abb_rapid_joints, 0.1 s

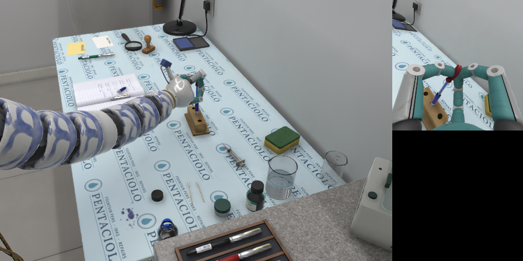R joints -82 7 11 9 49 9 71, 577 462 172, 64 77 -6, 77 -64 -5, 4, tips 0 -14 131, 7 5 131, -5 5 131. Torso joints 801. Camera 484 -490 723, 7 79 -62, 100 -8 0
MoveAbsJ [-81.7,6.8,11.1,9.3,49.1,9.2,70.7], vmax, fine, tool0;
g_MoveTo 4.0;
Set_thumb [0.0,-13.6,131.3];
Set_index [7.2,5.2,130.7];
Set_middle [-5.5,4.9,131.2];
Set_torso [800.8];

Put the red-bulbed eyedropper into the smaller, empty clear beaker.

g_MoveTo 0.0;
Set_thumb [0.0,-8.6,128.3];
Set_index [2.6,1.5,127.5];
Set_middle [-0.5,0.2,127.0];
